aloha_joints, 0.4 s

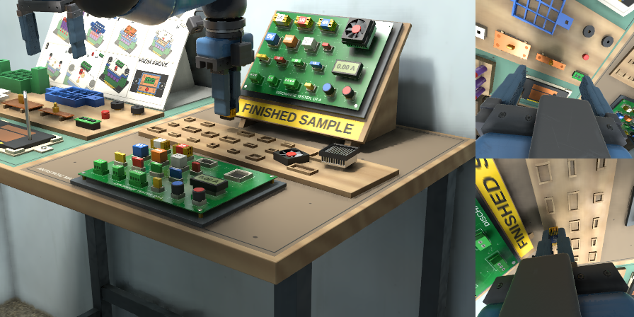R joints -7 31 61 0 -92 105, 616 -146 873, 0 0 -100, -99 13 0, 13. L joints -5 16 101 0 -111 13, 532 174 956, 9 -1 -100, 14 -99 2, 94. Torso joints 747. Base. Camera -413 -874 1217, 78 53 -33, 56 -83 -2
[-0.092, 0.273, 1.758, -0.001, -1.943, 0.231, 1.00, -0.129, 0.546, 1.066, 0.000, -1.608, 1.825, 0.14, 0.747, 0.000, 0.000, 0.000]

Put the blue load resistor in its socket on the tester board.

[-0.092, 0.272, 1.759, -0.002, -1.943, 0.231, 1.00, -0.109, 0.450, 1.242, 0.002, -1.694, 1.313, 0.00, 0.747, 0.000, 0.000, 0.000]
